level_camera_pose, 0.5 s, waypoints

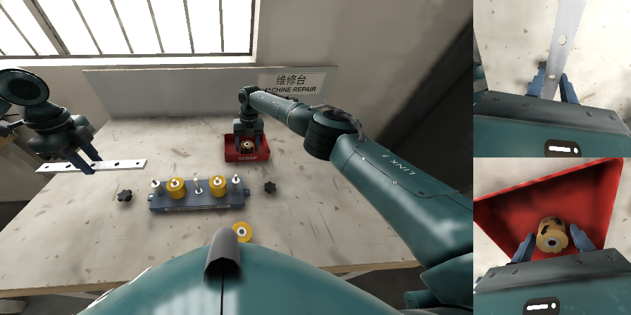R 43 432 495, -1 99 -12, 100 1 5, 68. L -392 316 291, 0 100 -1, -6 1 100, 30. Base. Head -3 45. Camera 462, 0 70 71, 100 0 0
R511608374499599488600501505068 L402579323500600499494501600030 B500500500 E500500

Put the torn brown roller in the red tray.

R511591373499599487600502505080 L402579323500600499494501600000
